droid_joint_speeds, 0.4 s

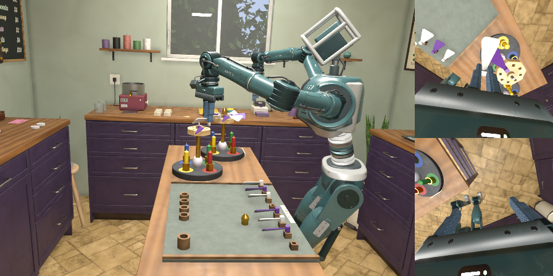R joints -22 128 34 113 -55 83 -141, 383 -291 1140, 0 0 -100, 0 -100 0, 110. L joints 107 59 -87 85 99 -106 80, 482 362 1129, 0 -4 -100, 79 -61 3, 12. Torso joints 418. Base. Camera 189 1582 1368, 23 -94 -24, -97 -24 4

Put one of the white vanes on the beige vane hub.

[0.00, 0.00, 0.00, 0.00, 0.00, 0.00, 0.00, 0.00, -0.03, -0.59, 0.01, -0.64, -0.12, 0.04, 0.27, 1.00, 0.000, 0.000, 0.000, 0.000]
